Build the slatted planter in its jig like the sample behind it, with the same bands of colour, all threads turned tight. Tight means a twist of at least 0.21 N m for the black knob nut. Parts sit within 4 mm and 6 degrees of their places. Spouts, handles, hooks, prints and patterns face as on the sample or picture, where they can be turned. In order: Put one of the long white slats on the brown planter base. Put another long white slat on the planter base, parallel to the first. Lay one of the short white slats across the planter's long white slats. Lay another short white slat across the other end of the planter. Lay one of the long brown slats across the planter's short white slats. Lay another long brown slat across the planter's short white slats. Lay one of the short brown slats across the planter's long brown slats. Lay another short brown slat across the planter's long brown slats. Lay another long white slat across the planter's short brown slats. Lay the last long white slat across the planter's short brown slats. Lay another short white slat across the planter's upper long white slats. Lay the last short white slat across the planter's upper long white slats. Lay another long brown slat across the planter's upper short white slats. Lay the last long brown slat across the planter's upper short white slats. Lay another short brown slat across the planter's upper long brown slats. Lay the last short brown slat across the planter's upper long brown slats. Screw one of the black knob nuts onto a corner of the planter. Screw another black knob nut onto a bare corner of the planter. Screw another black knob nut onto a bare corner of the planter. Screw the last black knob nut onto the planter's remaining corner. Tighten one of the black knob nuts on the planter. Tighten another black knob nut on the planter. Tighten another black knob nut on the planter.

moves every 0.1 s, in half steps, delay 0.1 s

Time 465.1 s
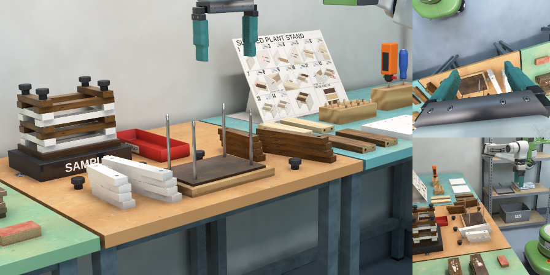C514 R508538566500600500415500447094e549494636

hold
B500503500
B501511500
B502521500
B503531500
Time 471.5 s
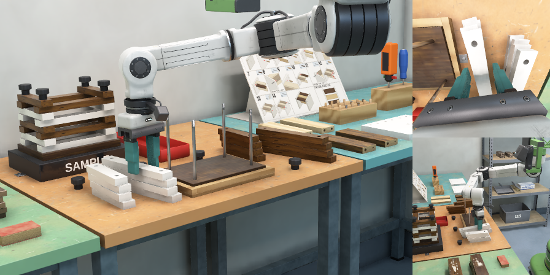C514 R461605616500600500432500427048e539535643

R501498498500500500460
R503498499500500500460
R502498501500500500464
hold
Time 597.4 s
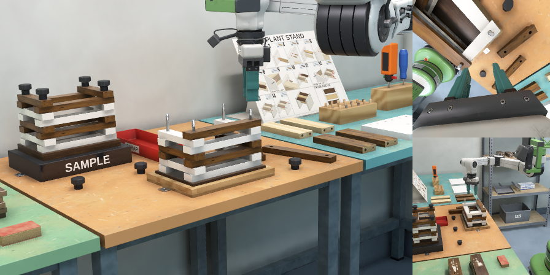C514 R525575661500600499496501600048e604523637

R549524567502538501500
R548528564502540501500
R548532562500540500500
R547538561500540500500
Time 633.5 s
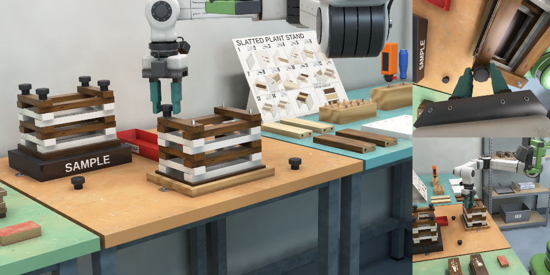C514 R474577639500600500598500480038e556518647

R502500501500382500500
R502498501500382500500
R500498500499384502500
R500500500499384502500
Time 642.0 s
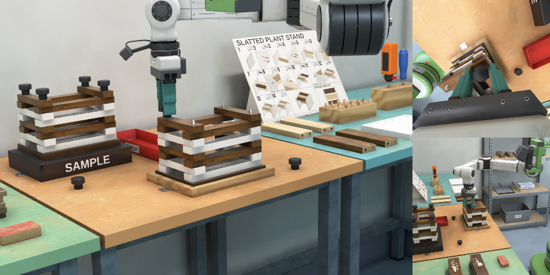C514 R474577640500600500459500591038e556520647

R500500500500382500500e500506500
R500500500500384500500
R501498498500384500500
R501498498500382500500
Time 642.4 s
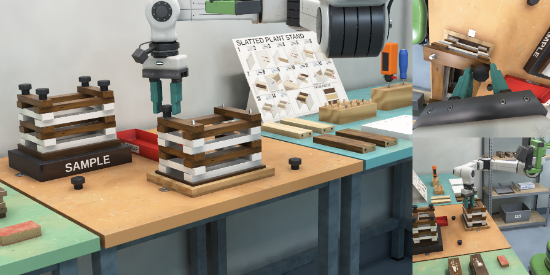C514 R474577640500600500405500531038e556520647

R500500500500382500500
R500500500500384500500
R500500500500384500500
R500500500500384500500
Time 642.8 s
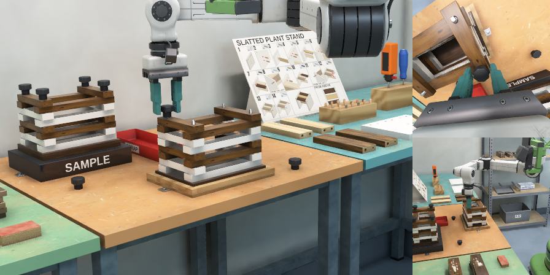C514 R474577639500600500413500450038e556520647

R500498500500384500500
R500498500500390500500
R500498500500428500500
hold
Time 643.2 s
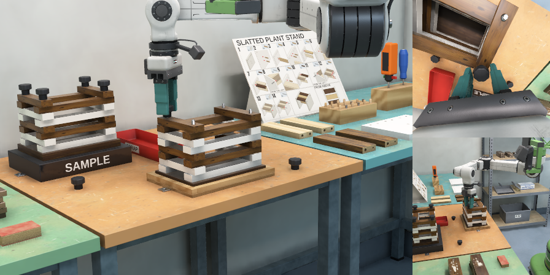C514 R474577640500600500474500403038e556520647

R501500498
R501500498500500500462
hold
hold
hold
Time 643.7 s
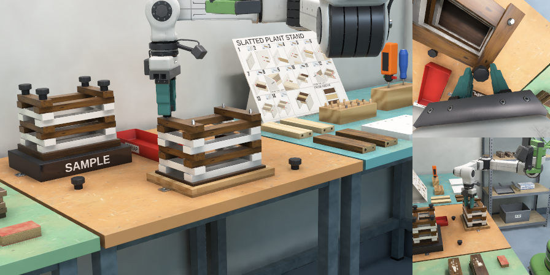C514 R474577639500600500479500402036e556520647

hold
hold
R500500500500508500500
R500500500500546500500
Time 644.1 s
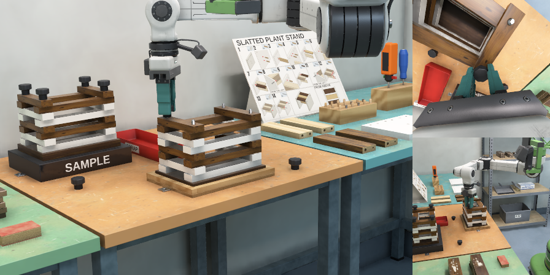C514 R474577639500600500479500402028e556520647

R500500500500588500500
R500500500500612500500
R500498500500618500500
R500498500500618500500
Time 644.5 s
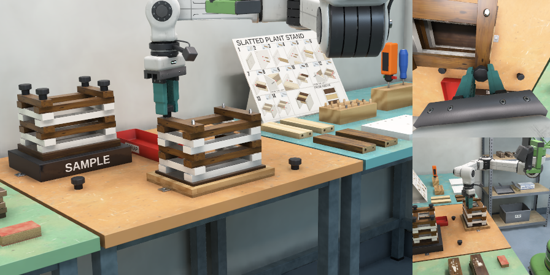C514 R474577639500600500433500425028e557520647

R500498500500616500500
R500498500500616500500
R500498500500618500500
R500498500500618500500
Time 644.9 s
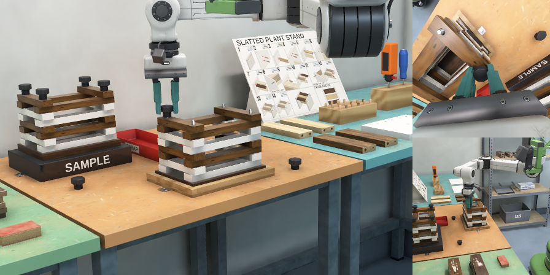C514 R474577639500600500400500499028e557518647

R500498500500616500500
R500498500500616500500e497522501
R500498500500618500500
R500498500500618500500
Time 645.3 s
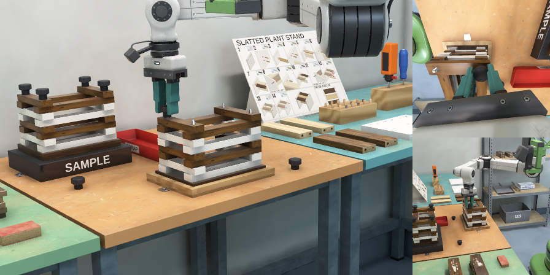C514 R474577639500600500432500574028e556519647

R500498500500616500500
R500498500500616500500
R500498500500618500500
R500498500500618500500
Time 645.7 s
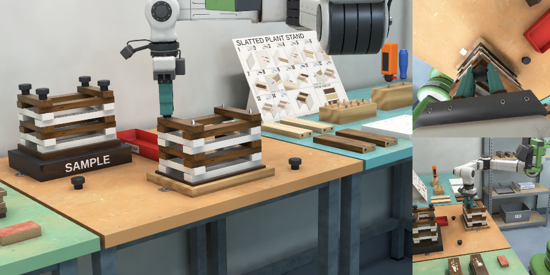C514 R474578640500600500509500600028e556520647

R500498500500618500500
R500498500500616500500
R500498500500616500500
R500498500500618500500e500502500
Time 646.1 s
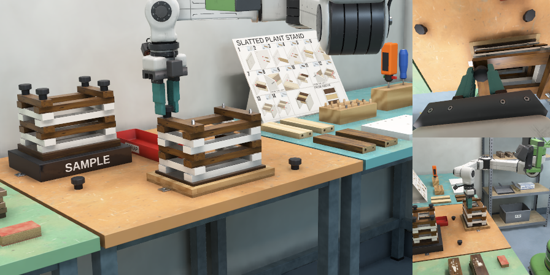C514 R474578640500600500580500560028e556519647

R500498500500618500500
R500498500500616500500
R500498500500616500500
R500498500500618500500
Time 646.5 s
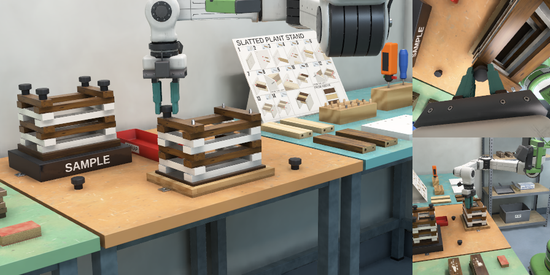C514 R474578640500600500598500481028e556519647

R500498500500618500500e500498500
R500498500500616500500
R500496500500610500510
R500496500500572500500
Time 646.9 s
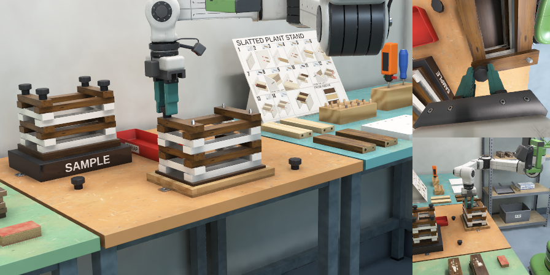C514 R474578640500600500551500414028e556518647

hold
hold
hold
hold
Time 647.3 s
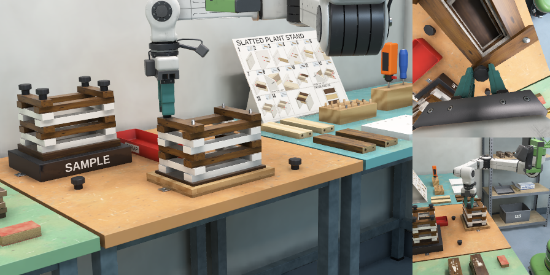C514 R474577640500600500522500402036e556518647

hold
hold
R501500498500454500500
R501500498500408500500
R500500500500386500500e502512501
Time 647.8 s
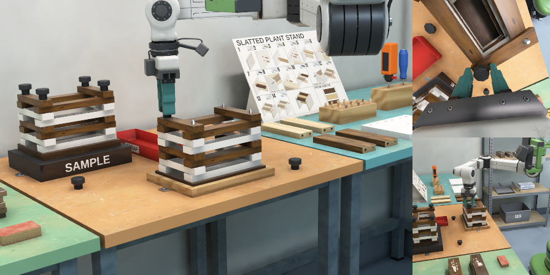C514 R474577639500600500533500406038e556518647

R500500500500384500500
R500500500500382500500
R500500500500382500500
R500498500500384500500
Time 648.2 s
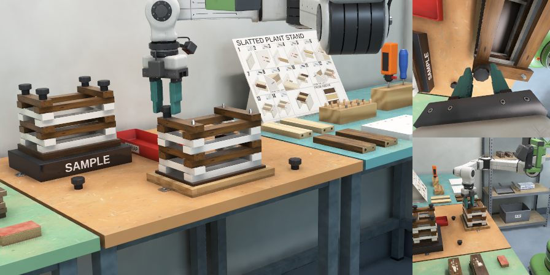C514 R474577639500600500592500460038e556519647

R501498498500384500500
R501500498499384502500
R500500500499382502500
R500500500502382501500
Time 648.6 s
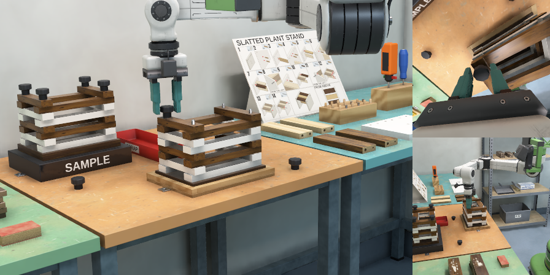C514 R474577639500600500591500541038e556519647

R500498500502384501500e500506500
R500498500500384500500
R500500500500384500500
R500498500500382500500
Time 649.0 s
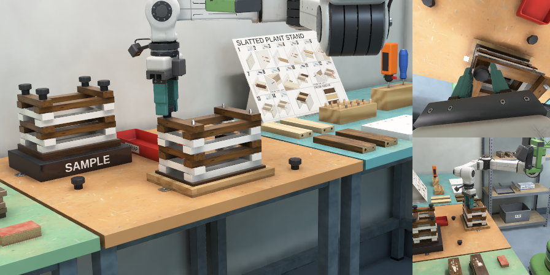C514 R474577640500600500531500595038e556520647

R501500498500382500500
R500500500500384500500
R500500500500384500500
R500498500500384500500
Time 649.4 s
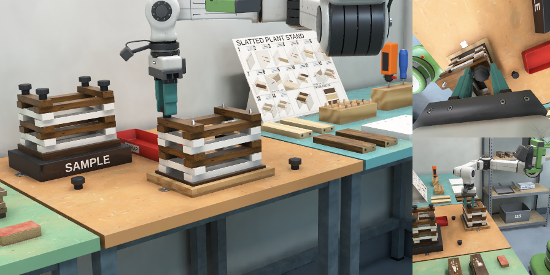C514 R474577639500600500450500586038e556520647

R500498500500384500500
R500498500500382500500
R500500500500382500500e500506500
R501500498500384500500
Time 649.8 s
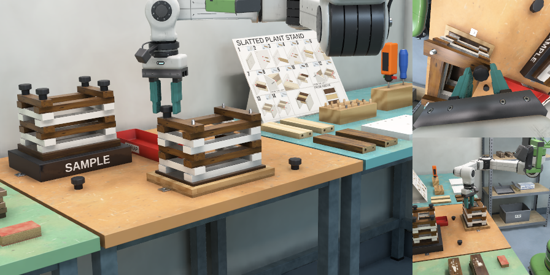C514 R474577640500600500402500521038e556520647

R501500498500384500500
R502498501500384500500
R502500501500382500500
R500500500500382500500
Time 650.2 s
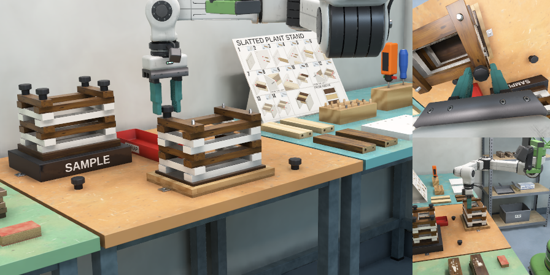C514 R474577639500600500419500442038e556520647

R500500500500390500500
R500498500500430500500
hold
R501500498500496500500
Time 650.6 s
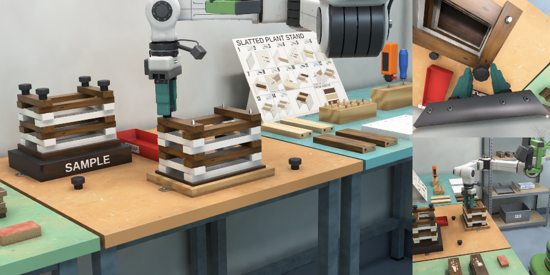C514 R474577640500600500477500403038e557520647

R501500498500500500462
R500500500
hold
hold
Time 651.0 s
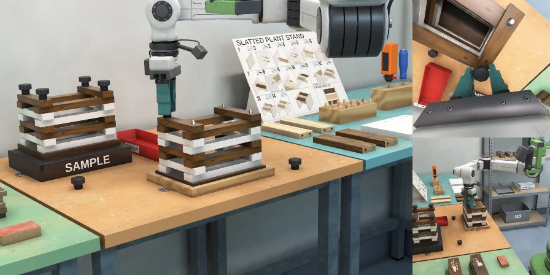C514 R474577639500600500479500402031e557520647

hold
hold
R500498500500508500500
R500498500500546500500
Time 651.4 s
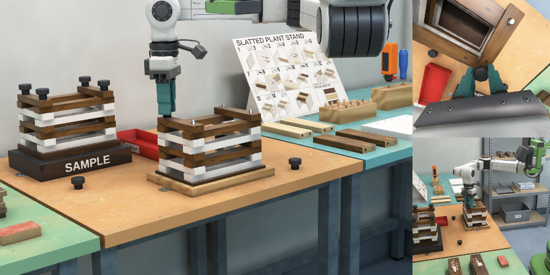C514 R474577639500600500478500402030e557520647

R500498500500588500500
R500498500500612500500
R500498500500616500500
R500498500500616500500
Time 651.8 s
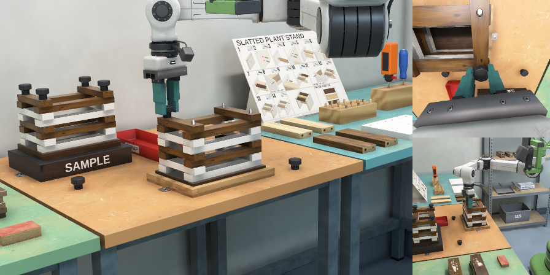C514 R474577639500600500426500433030e557520647

R500498500500618500500
R500498500500618500500
R500498500498618499500
R500498500498616499500
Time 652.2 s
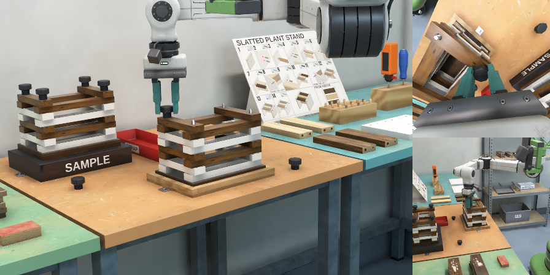C514 R474577639500600500401500510030e557519647

R500498500500616500500
R500498500500618500500
R500498500500618500500e497522501
R500498500500616500500
